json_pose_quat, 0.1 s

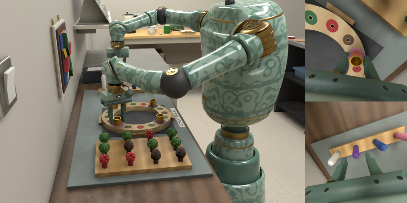R 502 -374 136, 0 0 -100, -100 8 0, 48. L 534 75 58, 0 0 -100, 94 33 0, 40. Base. Camera 564 1165 557, -14 -92 -36, -99 16 0
{"right": {"position": [0.502, -0.374, 0.136], "rotation": [0.000, -0.677, 0.736, 0.000], "gripper": 0.048}, "left": {"position": [0.534, 0.075, 0.058], "rotation": [0.000, 0.580, 0.815, -0.001], "gripper": 0.040}, "base": [0.000, 0.000, 0.000]}

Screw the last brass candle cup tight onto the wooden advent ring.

{"left": {"position": [0.534, 0.074, 0.058], "rotation": [0.000, 0.397, 0.918, -0.001]}}
